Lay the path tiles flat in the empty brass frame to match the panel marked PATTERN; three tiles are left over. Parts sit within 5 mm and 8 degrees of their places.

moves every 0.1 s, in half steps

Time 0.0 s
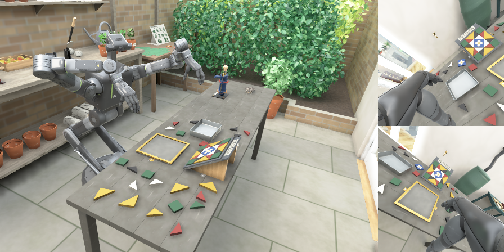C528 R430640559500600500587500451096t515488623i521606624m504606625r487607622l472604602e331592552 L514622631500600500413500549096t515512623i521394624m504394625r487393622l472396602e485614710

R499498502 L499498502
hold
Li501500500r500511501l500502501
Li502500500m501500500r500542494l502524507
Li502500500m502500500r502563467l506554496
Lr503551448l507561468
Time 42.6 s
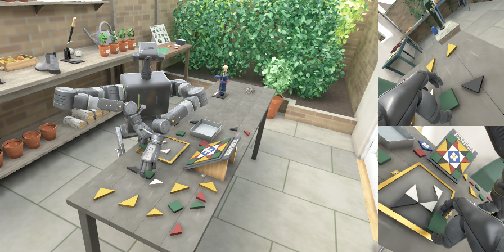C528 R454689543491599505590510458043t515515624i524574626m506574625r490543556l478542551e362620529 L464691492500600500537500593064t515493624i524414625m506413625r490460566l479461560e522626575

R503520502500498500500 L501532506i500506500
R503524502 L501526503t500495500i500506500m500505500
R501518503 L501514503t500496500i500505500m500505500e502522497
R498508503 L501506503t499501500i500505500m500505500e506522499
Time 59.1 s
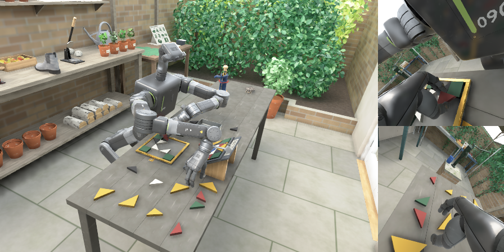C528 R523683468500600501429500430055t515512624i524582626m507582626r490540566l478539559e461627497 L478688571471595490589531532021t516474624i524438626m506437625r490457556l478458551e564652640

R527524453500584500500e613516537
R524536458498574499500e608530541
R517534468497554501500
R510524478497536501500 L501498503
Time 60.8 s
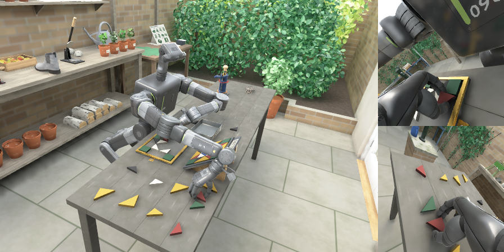C528 R528697460500600500404500474035t515520625i524571626m507570626r490540566l478539559e486637507 L477693571466593488588536532021t516474624i524438626m506437625r490457556l478458551e564659642

Rt500505500i500493500m500494500 L498500503
Rt500505500i500493500m500494500
Rt500505500i500493500m500494500
Rt499500499i499492499m500499499
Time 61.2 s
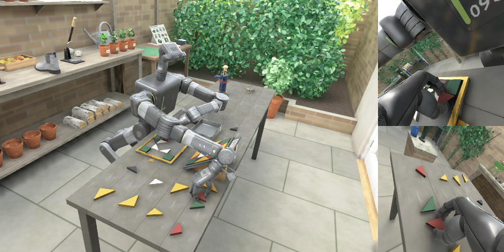C528 R528697460500600500404500474025t516524625i524563626m507565626r490540566l478539559e486638507 L477693571466593488588536532021t516474624i524438626m506438625r490457556l478458551e564659642

Ri499492499
Rt500507499i499497499m500496499
Rt501514498i499496499m500494499r500500498l501501498
R499494504t502519496i499494497m499492497r500500497 L498502503t501493498i499503499m500505498
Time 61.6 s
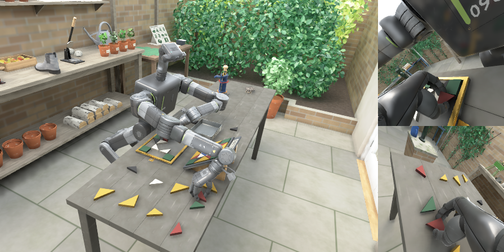C528 R528697460500600500404500474023t515524625i524561626m507563626r490540566l479539559e486638507 L477693571466593488588536532021t516474624i524438626m506438625r490457556l478458551e564659642

R499484504i499492498m499492497l501500497 L498504503500502500500t500501500i500501500m500501500
R493470510500494500500i499492497r500500497l501500498 Li500499500m500499500
R483458525500484500500r500500497l500500498 Lt500502501i500499500m500499500
R471450546500472500500r500500497l500500498 Lt500503500i500498499m500498499
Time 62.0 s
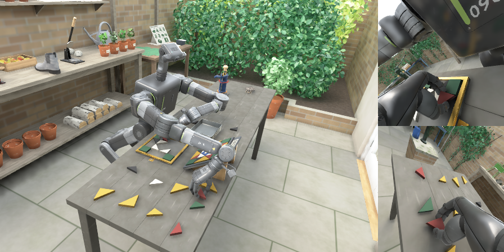C528 R527693461500600500405500469021t515526624i524560626m506563626r490540562l479540556e482634505 L477693571466593488588536531023t516474624i525436626m505435626r490457556l478458551e564659642

R464448565500460500500e405446466 L498498503t500505500i500498499m500498499
R464448577498452499500m500491496r500501497l500501498e411438475 L499494502t500512500i500488499m500490499r500500503l500502503
R465448590500446500500e415442482 L504486505502498497500t500519501i499482500m500483500r500501504l500501503
R469438612502436501500r500501497l500501498e421452491 L518472510506494485500t499525499i499481500m501482500r500502507l501502506
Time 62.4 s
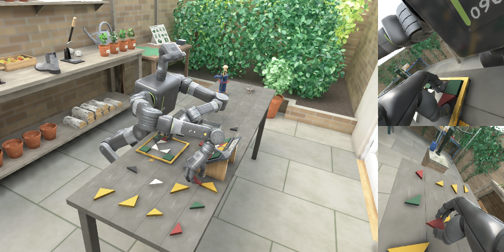C528 R520683474500600499418500443021t515526624i524560625m506563625r490541559l478540553e464624499 L477692571467594489588535531043t516483624i525425625m506425625r490458558l478459553e564658642

R475426634502424501500e430442500 L538460519512488469500t499529498i499483500m501483501l500500504
R487420649502414501500e450440509 L574454534516476460500t500521498i500484500m501484500r500500504l500500503
R498426654502412501500m500492497r500501499l500501499e470432518 L610456549517464461500t501508500m500489500r500500502l500500502e527370570
R509452655502412501500e494442523 L633470558516456470500t500496501r500500502e530402601
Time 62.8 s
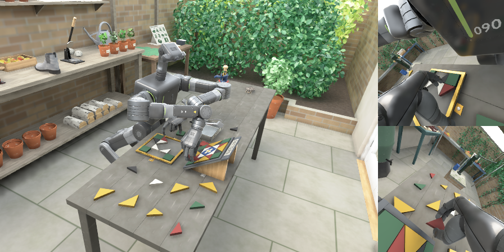C528 R516670500501600499457500410021t515525624i524560625m506563625r490541557l478541552e453613500 L491685577490599495588512546091t515510623i524404625m507404625r490459564l478460557e568637648

R519478652501414503500e514454522 L635484557513456477500e525440612
R528496649501414503500r499501499e533468523 L637496556508458488500t500495501r500500502l500500501e520478626
R536498649502412501500e546470525 L639498555503458495500e514494634
R538498648502412501500e554472528 L637500558503458499500l501501501e506506635
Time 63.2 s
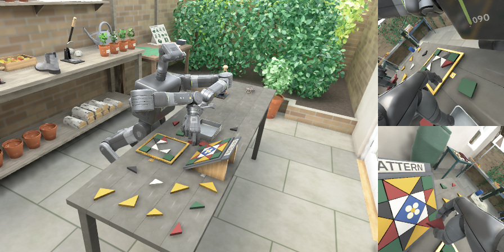C528 R521668528500600499512499401021t515525624i524560625m506563625r490542556l478542551e458605505 L517683588500600499572501570086t515504624i524403625m506403625r490459566l478460559e572630672

R541498648502412501500e560476532 L636498560501456498500e496508629
R547498647502414501500 L637498558501456498500e488512616
R551500645503414499500e575496532 L637498558500458500500e484512608
R555498645503412499500 L638498557500458500500e477510596
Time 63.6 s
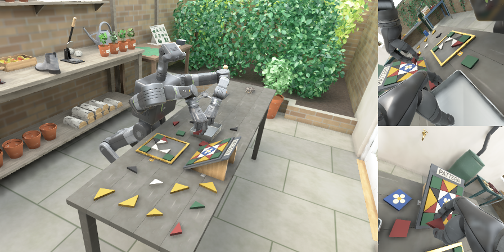C528 R529668555500600499563499422021t515525624i524560625m506563625r490543556l478542551e470601511 L544683599500600500549500587085t515503624i524403625m506403625r490459566l479461559e569632695

R557498642503412499500 L637498556501458498500e476506581
R560498641502412501500 L638500557501456498500
R560498641501412498500 L638498557501456498500
R561500640500412493500 L638498557501456498500
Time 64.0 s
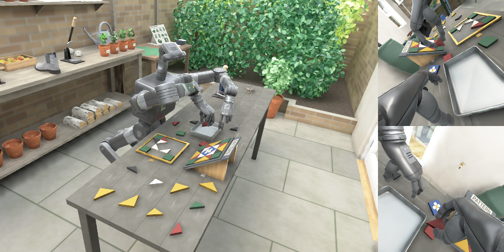C528 R539668582499600499595500468021t515525624i524560625m506563625r489543556l478542551e484602519 L570683610499600500522500597085t515503624i524403625m506403625r490459566l479461559e565634709

R561504637500414483500e569528541 L638498557501458498500
R556520624502420472500e562540530 L637498556501458498500e490500522
R546536605505432465500e554558518 L637498556500456500500e493500514
R531540575509450462500e540570498 L637496556499456497500e498496503
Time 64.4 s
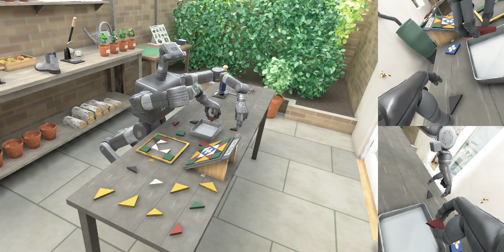C528 R550671605514599502597486519021t515525624i524560625m506563625r489543556l478542551e496608525 L597683622499600500494500600085t515503624i524403625m506403625r490459566l479461559e562635714

R517530546511468464500e524566490 L635498555501458498500
R508514523510484475500t502516496i498493498m500491496e511542491 L635496555501458498500
R502506508505494489500e506526495 L632500552501458498500
L622510548499460497500
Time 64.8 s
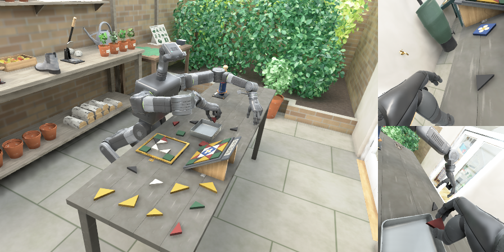C528 R553675611529595510590469531021t516525624i524561626m506563625r489543556l478542551e499617524 L623683632499600500466500594085t515503624i524403625m506403625r490459566l479461559e564635712

L604522543501466498500
L574526530501476498500
L546520517501486498500
L520512506
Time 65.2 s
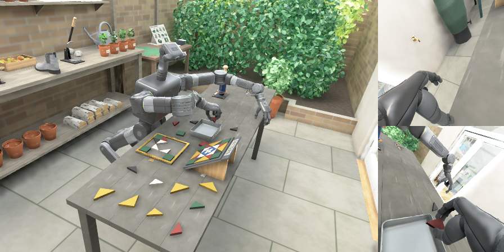C528 R553675612529595510590469531021t516525624i524561626m506563625r489543556l478542551e499618523 L639688640499600500450500587085t515503624i524403625m506403625r490459566l479461559e566638707

L504502501499498497500
hold
hold
L497496498
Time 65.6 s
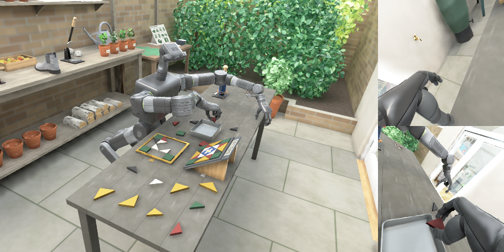C528 R553675612529595510590469531021t516525624i524561626m506563625r489543556l478542551e499618523 L640689640500600500450500586085t515503624i524403625m506403625r490459566l479461559e566638707

hold
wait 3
R495498497 L495496497
L495496494
hold
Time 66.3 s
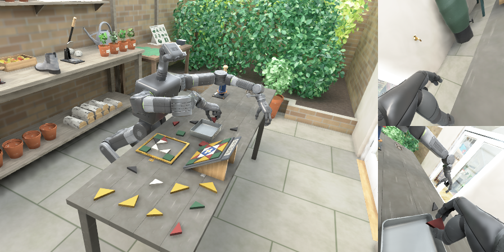C528 R553675611529595510590469531021t516525624i524561626m506563625r489543556l478542551e499618523 L640688639500600500450500586085t515503624i524403625m506403625r490459566l479461559e566638706

L497496498
L497496501
hold
B500499500
B498494500
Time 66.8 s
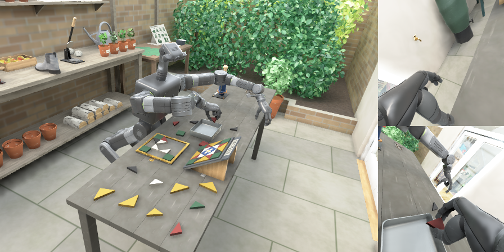C528 R553675611529595510590469531021t516525624i524561626m506563625r489543556l478542551e499618523 L640688639500600500450500586085t515503624i524403625m506403625r490459566l479461559e566638706

B496486500
B493477501
B490468501
B488459501
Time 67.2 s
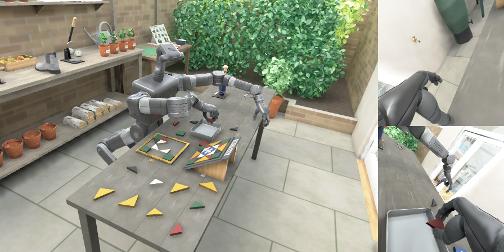C528 R547675605529595510590469532021t516525624i524561626m506563625r489543556l478542551e493618516 L634688633500600499449500586085t515503624i524403625m506403625r490459566l479461559e560638700

B486452501
B484445501
Rt500515496i499494498m499490495 B482440501
B481436501
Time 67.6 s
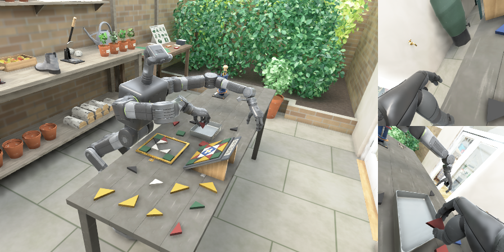C528 R531675588529595511590469532021t516525624i524561626m506563625r489543556l478542551e477618500 L618688617500600500449500586085t515503624i524403625m506403625r490459566l479461559e544638684

B480432502
B480431502
B480431502
B480430501
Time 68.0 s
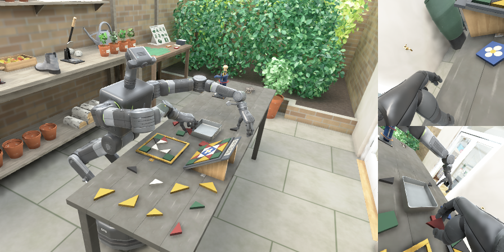C528 R511675567529595511589469532021t515525624i524560625m506563625r489543556l478542551e458618478 L598688596500600500449500586085t515503624i524403625m506403625r490459566l479461559e524638662

B480432501
B481434501
B482439502
B484445502
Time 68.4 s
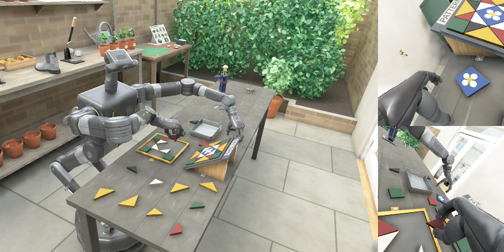C528 R492675546529595511589469533021t515525624i524560625m506563625r489543556l478542551e440618457 L578688575500600500448500586085t515503624i524403625m506403625r490459566l479461559e505638642

B485451501
B487458501
B490467500
B493475501
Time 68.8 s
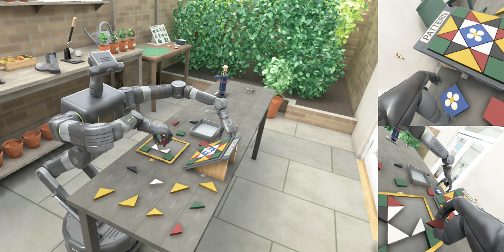C528 R479675532529595511589469533021t515525624i524560625m506563625r489543556l478542551e427618444 L566688562500600500448500586085t515503624i524403625m506403625r490459566l479461559e492638628

B496484500
B498493500
hold
hold
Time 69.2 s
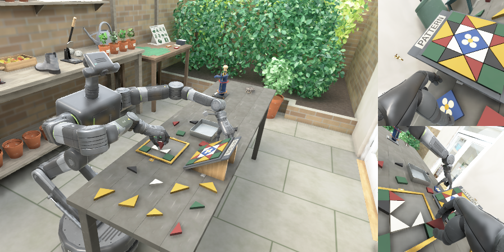C528 R477675529529595511589469533021t515525624i524560625m506563625r489543556l478542551e424618440 L563688558500600500448500586085t515503624i524403625m506403625r490459566l479461559e489638625

hold
hold
hold
hold
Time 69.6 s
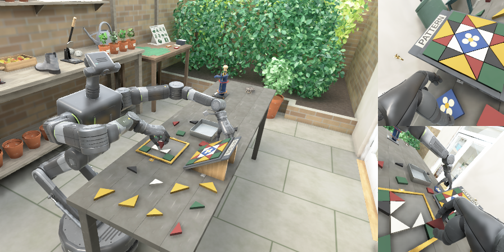C528 R477675530529595511589469533021t515525624i524560625m506563625r489543556l478542551e424618440 L563688559500600500448500585085t515503624i524403625m506403625r490459566l479461559e489638625

hold
hold
R498512503502500494500
R497526508502502490500
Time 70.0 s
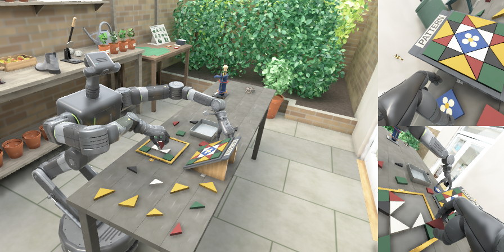C528 R477676530531594511589467533021t515525624i524560625m506563625r489543556l478542551e425618440 L563688559500600500448500586085t515503624i524403625m506403625r490459566l479461559e489638625

R499538512
R501536513
R504536512501500498500
R502536511e516530511
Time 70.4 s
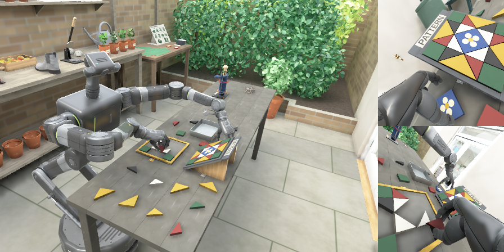C528 R478684532533594512588465532021t515525624i524560625m506563625r489543556l478542551e429626442 L563688559500600500448500586085t515503624i524403625m506403625r490459566l479461559e489638625

R500536507e513528509
R499536502
R496534499
R498530499
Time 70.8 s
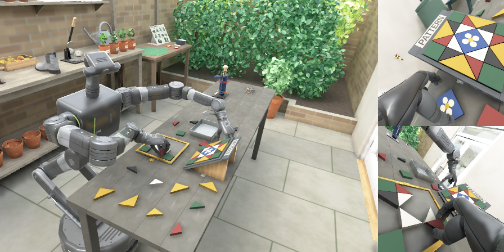C528 R478691533533593512588464532021t515525624i524560625m506563625r489543556l478542551e431632443 L563688559500600500448500586085t515503624i524403625m506403625r490459566l479461559e489638625

R499518502
R501508503500502500500
hold
hold
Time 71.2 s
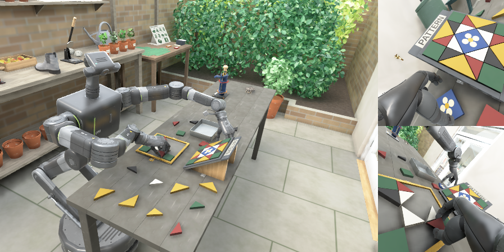C528 R478693534533594512588465531021t515525624i524560625m506563625r489543556l478542551e431634444 L563688559500600500448500586085t515503624i524403625m506403625r490459566l479461559e489638625

hold
R500502500500502500500t500508498i499497499m500495498 L500502507
Rt500499500i500499500m500499500 L501506516500498500500
R500504500500502500500i500501500m500501500 L504510522
R498502499t500498500i500502500m500502500 L504508519500498500500
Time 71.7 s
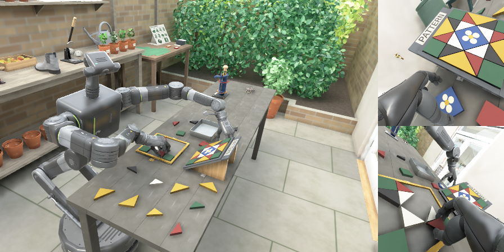C528 R479693534533594511589465530023t515524624i525561626m506564625r489543556l478542551e432634444 L564690561500600500447500585085t515503624i524403625m506403625r490459566l479461559e488639626

R498498499t500498500i500502499m500502499 L502504511
R498488496499500502500t500496500i500503499m500502499
R500474483493488514500t501490500i500513500m500509500r500500503l501498502e482444487
R501460467489476526500t501490500i499514500m500511500r500499504l500499503e464404482
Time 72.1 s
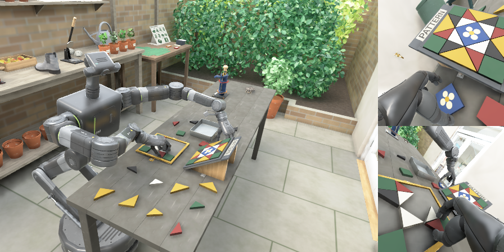C528 R478691533530595510589469533032t515520624i525567625m506568624r490542557l478541552e431631444 L564691563500600500447500585085t515503624i524403625m506403625r490459566l479461559e488639626

R501464457489468526500t500495500i499510500m501508501r500498507l501498506
R496478456491466520500t500501500i499503500
R496492456493464514500r500501503l500500503
R496496456491464513500r500500502l500500502
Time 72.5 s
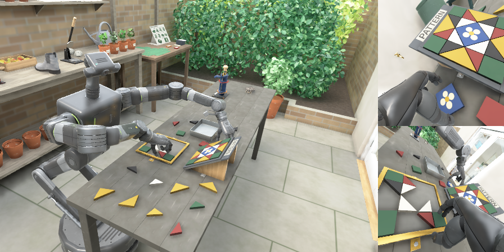C528 R478687525513599508583485553045t515517624i524577625m506576625r490541563l478539557e422616439 L564691563500600500447500585085t515503624i524403625m506403625r490459566l479461559e488639626

R496496456492466512500r500500502
R499494456492466512500r500499502e476458500
R499496453493464510500l501500501e482510477
R497498452493460507500e484562450
